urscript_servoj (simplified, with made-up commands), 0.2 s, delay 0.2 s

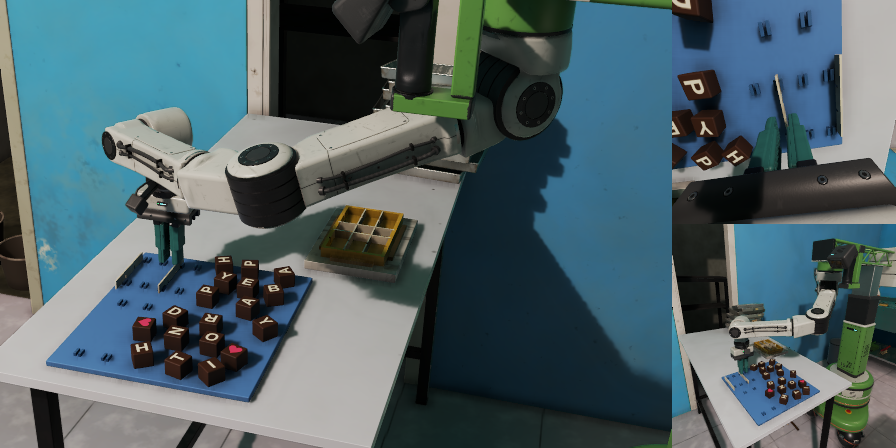R joints -40 74 91 76 -75 -86 53, 871 -15 57, 0 0 -100, 100 1 0, 14. Torso joints 388. Base. Camera 289 1256 811, 20 -87 -45, -97 -24 4
servoj([-0.7056, 1.2959, 1.5888, 1.3348, -1.3070, -1.4933, 0.9219])
rq_move(218)
set_torso([0.388])
set_base([0.000, 0.000, 0.0000])

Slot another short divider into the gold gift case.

servoj([-0.7048, 1.2934, 1.5885, 1.3286, -1.3037, -1.4907, 0.9201])
set_base([0.000, 0.000, -0.0003])
